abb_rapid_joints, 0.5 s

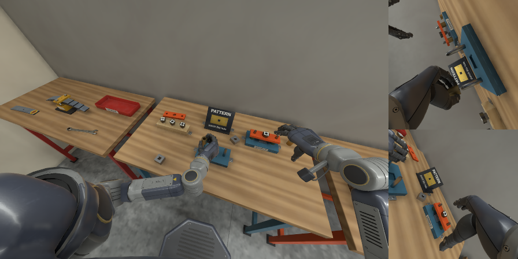R joints 85 46 -73 122 55 -64 -17, 477 -269 188, 42 -5 -91, 79 51 34, 96, tips 15 -12 123, 21 106 124, 4 106 125, -13 107 122, -28 104 102. L joints 50 29 -114 111 -45 -66 -3, 479 53 105, 83 47 -30, -50 87 -2, 21, tips 15 -30 124, 21 -66 125, 5 -66 125, -13 -62 121, -28 -64 109. Torso joints 640. Base. Camera 109 17 619, 64 15 -75, 23 -97 0
T_ROB_R: MoveAbsJ [85.2,46.1,-72.6,121.6,54.5,-64.5,-16.5], vmax, fine, tool0;
T_ROB_R: g_MoveTo 96.0;
T_ROB_R: Set_thumb [15.0,-12.0,123.1];
T_ROB_R: Set_index [21.1,105.7,124.2];
T_ROB_R: Set_middle [4.0,106.3,125.3];
T_ROB_R: Set_ring [-12.5,106.7,121.6];
T_ROB_R: Set_little [-28.1,104.4,102.2];
T_ROB_L: MoveAbsJ [49.5,29.5,-114.0,111.3,-45.0,-65.5,-3.1], vmax, fine, tool0;
T_ROB_L: g_MoveTo 20.7;
T_ROB_L: Set_thumb [15.4,-30.5,123.8];
T_ROB_L: Set_index [21.0,-66.1,125.0];
T_ROB_L: Set_middle [4.6,-66.3,125.3];
T_ROB_L: Set_ring [-12.8,-61.9,121.1];
T_ROB_L: Set_little [-27.9,-63.7,109.3];
Set_torso [640.4];
Set_base [0.0,0.0,0.0];

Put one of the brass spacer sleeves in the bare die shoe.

T_ROB_L: MoveAbsJ [50.8,29.8,-116.3,108.7,-46.6,-64.2,-0.2], vmax, fine, tool0;
T_ROB_L: g_MoveTo 5.8;
T_ROB_L: Set_thumb [15.7,-46.6,118.8];
T_ROB_L: Set_index [21.0,-55.5,122.1];
T_ROB_L: Set_middle [3.9,-60.0,123.0];
T_ROB_L: Set_ring [-12.8,-62.4,121.2];
Set_base [-0.1,0.2,0.0];
